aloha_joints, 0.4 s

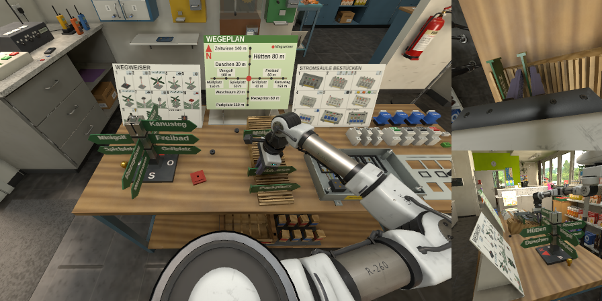R joints 84 86 -93 118 -84 83 -59, 630 -133 902, -1 21 -98, 100 4 0, 15. Torso joints 675. Base. Camera 247 -1 1462, 65 -1 -76, -2 -100 0
[1.461, 1.508, -1.626, 2.056, -1.472, 1.441, -1.031, 0.14, 0.675, 0.000, 0.000, 0.000]

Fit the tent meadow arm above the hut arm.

[1.461, 1.492, -1.654, 2.051, -1.499, 1.424, -1.036, 0.00, 0.675, 0.000, 0.000, 0.000]
